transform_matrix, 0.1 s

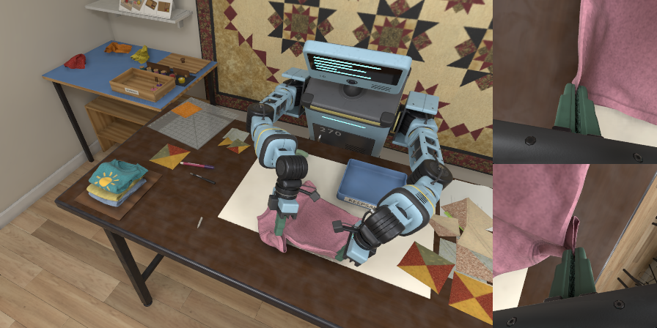R 710 -39 92, 39 4 -92, 74 58 34, 3. L 687 151 61, -1 -35 -94, -100 -3 2, 3. Base. Camera 1265 152 900, -65 -35 -68, -46 89 -1
right matrix: -0.549 0.737 0.394 0.710 0.810 0.585 0.036 -0.039 -0.204 0.339 -0.918 0.092; gripper: 0.003
left matrix: 0.037 -0.999 -0.008 0.687 -0.937 -0.032 -0.348 0.151 0.348 0.020 -0.937 0.061; gripper: 0.003
base: 0.000 0.000 0.000

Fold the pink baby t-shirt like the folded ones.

right matrix: -0.508 0.752 0.420 0.717 0.842 0.537 0.057 -0.042 -0.182 0.383 -0.906 0.098; gripper: 0.006
left matrix: 0.036 -0.999 -0.008 0.692 -0.938 -0.031 -0.345 0.150 0.345 0.020 -0.938 0.063; gripper: 0.000
